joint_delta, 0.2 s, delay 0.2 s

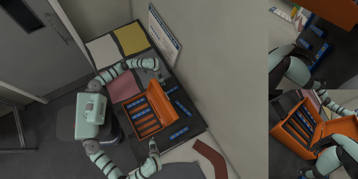R joints 98 74 -32 86 156 -116 -17, 576 -233 162, 26 3 -97, -14 99 0, 44, tips 13 11 105, 18 68 105, 3 68 106. L joints 89 58 -23 77 120 -110 3, 676 234 89, 15 7 -99, -45 89 0, 43, tips 12 -12 104, 18 -67 105, 3 -67 105. Torso joints 76. Base. Camera 524 -245 1319, -5 33 -94, 100 -6 -7

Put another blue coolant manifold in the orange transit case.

R499500500500500501500499t500500500i500500500m500500500 L548429478394437518448501t500500500i500500500m500500500 B500500500
